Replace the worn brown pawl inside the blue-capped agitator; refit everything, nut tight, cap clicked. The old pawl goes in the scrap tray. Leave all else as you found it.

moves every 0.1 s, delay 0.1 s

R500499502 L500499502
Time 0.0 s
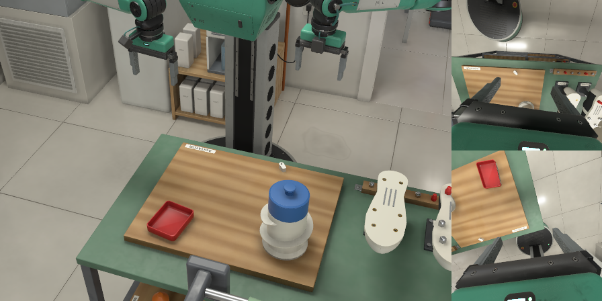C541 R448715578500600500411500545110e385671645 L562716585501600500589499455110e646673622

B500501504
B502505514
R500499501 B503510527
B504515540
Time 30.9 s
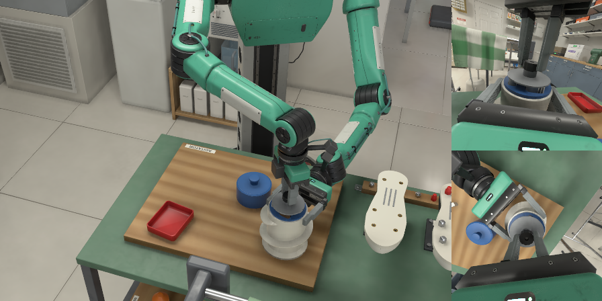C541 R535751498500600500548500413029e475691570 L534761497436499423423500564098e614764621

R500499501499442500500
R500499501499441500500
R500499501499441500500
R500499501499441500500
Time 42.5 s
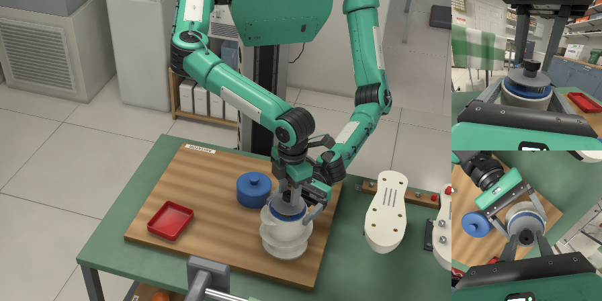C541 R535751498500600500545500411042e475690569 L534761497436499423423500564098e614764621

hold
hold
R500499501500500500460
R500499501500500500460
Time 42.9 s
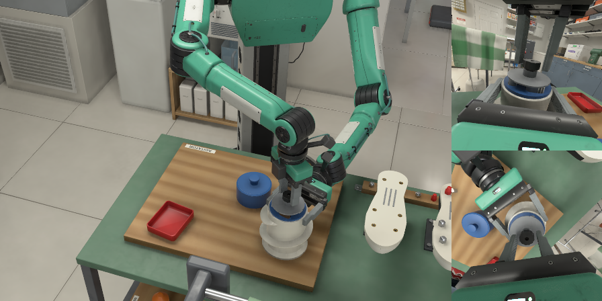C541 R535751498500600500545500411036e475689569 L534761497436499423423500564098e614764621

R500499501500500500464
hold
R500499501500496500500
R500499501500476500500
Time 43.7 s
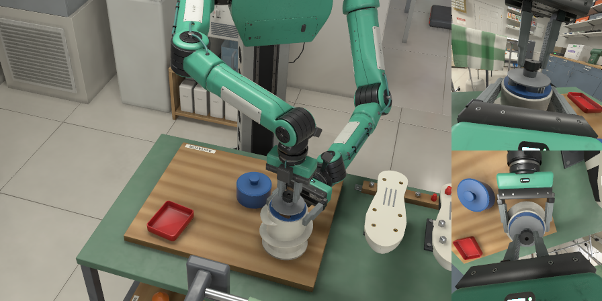C541 R535751498500600500595500467029e475690569 L534761497436499423423500564098e614764621

R500499502499442500500
R500499501499442500500
R500499501499443500500
R500499502499443500500
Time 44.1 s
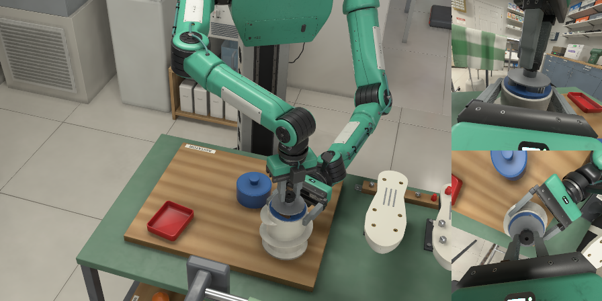C541 R535751498500600500586500551029e475690569 L534761497436499423423500564098e614764621

R500499501499443500500
R500499501500443500500
R500499501499443500500
R500499501499442500500
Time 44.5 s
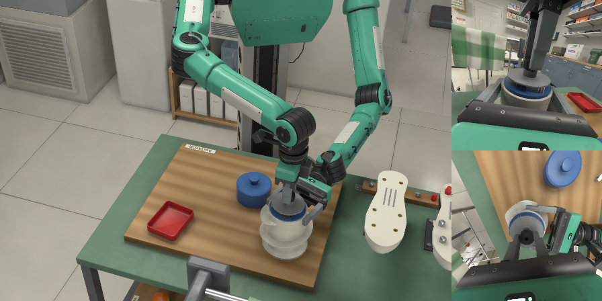C541 R535751498500600500529500596029e475690569 L534761497436499423423500564098e614764621

R500499501499443500500
R500499501499443500500
R500499501499443500500
R500499501499442500500
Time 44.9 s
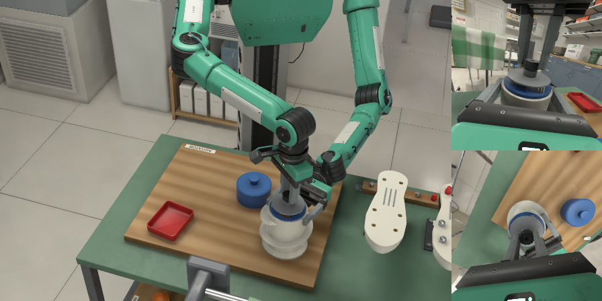C541 R535751498500600500438500579029e475691569 L534761497436499423423500564098e615764621

R500499501499442500500
R499499501500443500500
R499499501500447500500
R500497502500466500500
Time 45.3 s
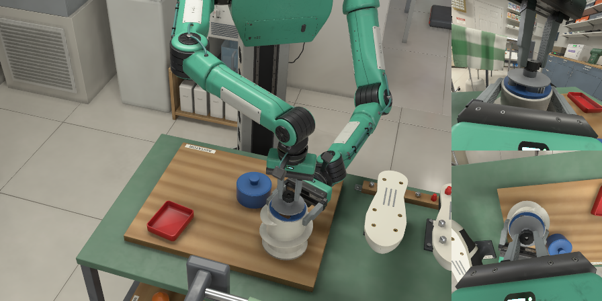C541 R535751498500600500401500516029e474691570 L534761497436499423423500564098e615764621

R500495501
hold
hold
R500499502
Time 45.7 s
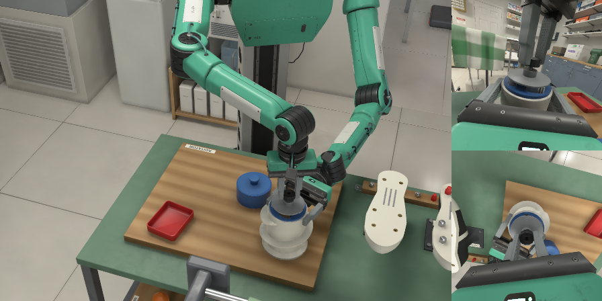C541 R535750498500600500400500496029e475691569 L534761497436499423423500564098e614764621

hold
R500498501
R500494501
R499489501
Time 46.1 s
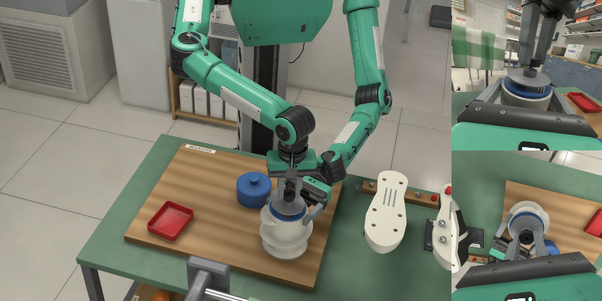C541 R535749498500600500400500496029e475690569 L534761497436499423423500564098e614764621

R491483501
R480482500
R463496498500501500500
R449513496500502500500
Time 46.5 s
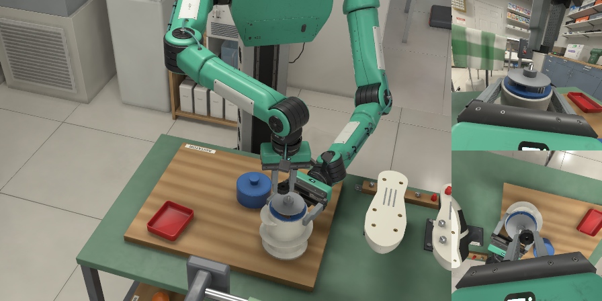C541 R526744497500600500400500496029e467688570 L534761497436499423423500564098e614764621

R442526495
R443533496500502500500
R450541497
R457548497500501500500
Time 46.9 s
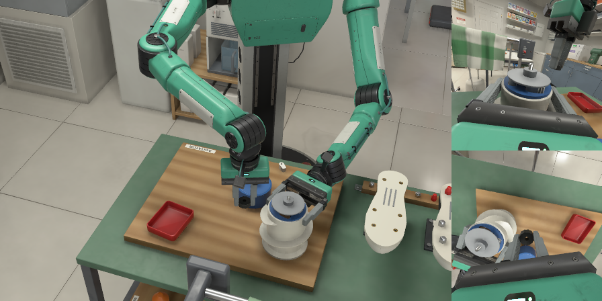C541 R502758496500600500400500499029e451695573 L534761497436499423423500564098e615764621

R467556498500502500500
R477559499
R488553500
R495542500499501500500
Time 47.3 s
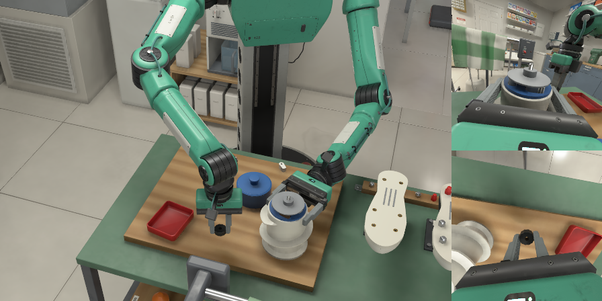C541 R491780495500600501400500501029e448704575 L534761497436499423423500564098e615764621

R499529501
R501518501
R501508501
hold
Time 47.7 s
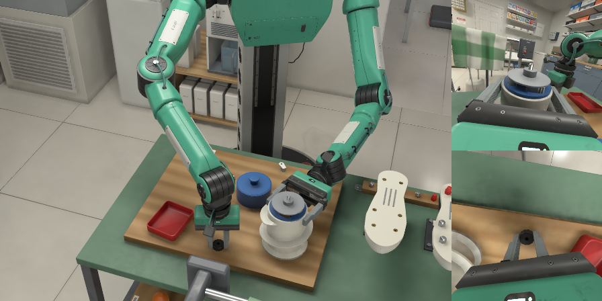C541 R491792495500600500400500502029e451711576 L534761497436499423423500564098e614764621

hold
R500501501500500500515
hold
hold
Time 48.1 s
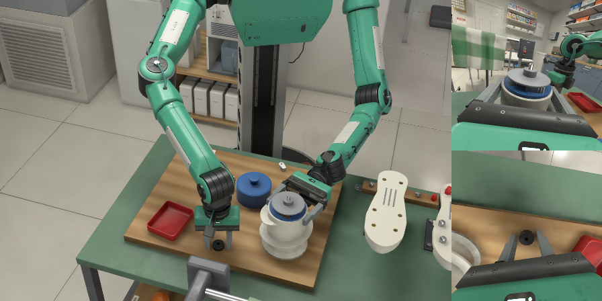C541 R491792495500600500400500502044e451712576 L534761497436499423423500564098e614764621

hold
R500495501
R500488501
R502474501
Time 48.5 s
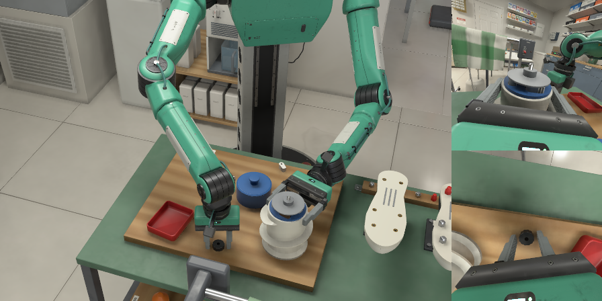C541 R491790495500600500400500502044e451711576 L534761497436499423423500564098e614764621

R505458502
R513445503
R523440504e506471494
R534442504e517470492
